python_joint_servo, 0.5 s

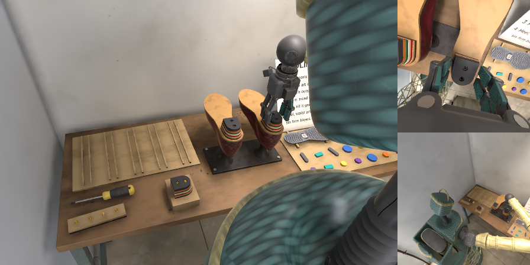R joints 122 71 62 124 -81 -87 -122, 582 -361 218, 0 0 -100, -14 -99 0, 59. Torso joints 638. Base. Camera 2 204 822, 66 -32 -67, -41 -91 3
arm.servo_j([2.122, 1.245, 1.080, 2.164, -1.409, -1.510, -2.126])
arm.gripper.move(0.059)
torso.move(0.638)
base.move(0.000, 0.000, 0.000)

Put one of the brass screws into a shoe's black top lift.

arm.servo_j([2.144, 1.234, 1.087, 2.160, -1.384, -1.530, -2.121])
arm.gripper.move(0.023)
